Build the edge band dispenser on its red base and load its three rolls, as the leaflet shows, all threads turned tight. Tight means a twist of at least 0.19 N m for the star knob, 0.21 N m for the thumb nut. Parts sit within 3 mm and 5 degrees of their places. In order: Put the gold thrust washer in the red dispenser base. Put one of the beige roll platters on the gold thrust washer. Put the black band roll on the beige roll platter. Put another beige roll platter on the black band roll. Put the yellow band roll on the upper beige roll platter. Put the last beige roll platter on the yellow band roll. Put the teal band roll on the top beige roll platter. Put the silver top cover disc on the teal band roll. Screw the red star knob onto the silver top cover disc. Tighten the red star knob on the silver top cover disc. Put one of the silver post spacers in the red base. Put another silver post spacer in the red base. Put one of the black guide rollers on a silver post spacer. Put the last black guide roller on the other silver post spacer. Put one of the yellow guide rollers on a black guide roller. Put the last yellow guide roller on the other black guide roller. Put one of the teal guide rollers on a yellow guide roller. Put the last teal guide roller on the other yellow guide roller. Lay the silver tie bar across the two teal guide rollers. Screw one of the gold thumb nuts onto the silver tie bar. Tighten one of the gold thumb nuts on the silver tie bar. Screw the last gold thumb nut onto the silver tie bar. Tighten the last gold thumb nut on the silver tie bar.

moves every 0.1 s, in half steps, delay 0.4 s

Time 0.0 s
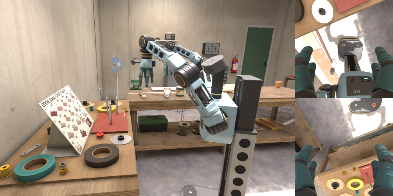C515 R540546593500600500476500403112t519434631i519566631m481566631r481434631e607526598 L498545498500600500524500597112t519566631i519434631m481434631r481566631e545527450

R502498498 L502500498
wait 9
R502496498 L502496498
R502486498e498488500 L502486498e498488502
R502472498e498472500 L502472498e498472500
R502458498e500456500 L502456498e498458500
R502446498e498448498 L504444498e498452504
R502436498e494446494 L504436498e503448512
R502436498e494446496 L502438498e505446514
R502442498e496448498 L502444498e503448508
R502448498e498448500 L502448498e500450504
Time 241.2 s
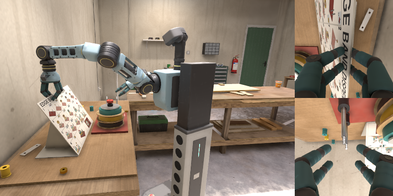C515 R448576568419559498502500400046t519469631i519531631m481531631r481469631e554565610 L379560470501600500401501486000t519508630i519495629m481494629r481508630e455506458

L492498565
L492498565
L492498567500498502500i500533475m500533474r500463470
L492498567
L492498567
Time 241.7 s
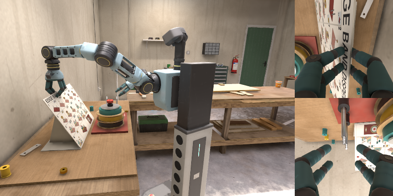C515 R448576568419559498502500400046t519469631i519531631m481531631r481469631e554565610 L377560484501600500401501485000t519508630i519495629m481494629r481508630e451506464

L492498567
L492498567
L492498565
L492498563
L492498561500498502500
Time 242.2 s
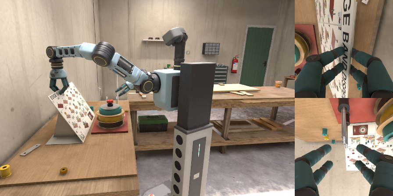C515 R448576568419559498502500400046t519469631i519531631m481531631r481469631e554565610 L374560499501600500401501485000t519508630i519495629m481494629r481508630e446506472

L495498546
L498498526
L503498510
hold
Lt500474483i500533476m500533475
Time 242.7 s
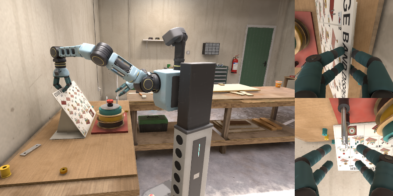C515 R448576568419559498502500400046t519469631i519531631m481531631r481469631e554565610 L372560513501600500401501485000t519508630i519495629m481494629r481508630e442506481

hold
R510500507 Lt500486493i500518490m500519490r500479488
R525500520 Lt500501500i500500499m500501500r500501500
R547498543 Lt500502500i500498500m500498500r500502500
R566498564 Lt500503500i500496500m500496500r500504500
R581500579 Lt500509500i500488501m500488500r500510500
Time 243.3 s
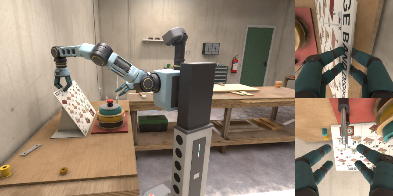C515 R448576568419559498502500400046t519469631i519531631m481531631r481469631e554565610 L372560514501600500401501485000t519508630i519495629m481494629r481508630e441506482

R590500584e601502548 L504498500t500522499i500476501m500475500r500522499
R583500577 L504486500t500521500i500480502m500480501r500519500
R566498562 L502468498t500511500r500512500
R545500541 L502448494i500494500r500504500
R523500521 L501436490t500498500
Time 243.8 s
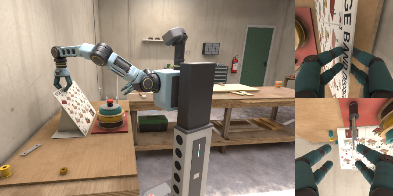C515 R460576580419558498502500400046t519469631i519531631m481531631r481469631e570567619 L372560514501600500401501484014t519517631i519487630m481486630r481516631e441506482

L498436472500496502500
L494442442504488502500
L488452409508478501500
L484462381512468503500
L483472365512458505500
